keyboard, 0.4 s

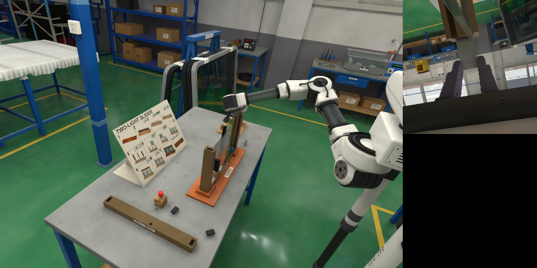R 253 498 1105, 40 42 81, -90 0 45, 24. Base. Camera 804, 5 53 85, 100 -9 0

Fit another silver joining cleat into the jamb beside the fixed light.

> r5 x24
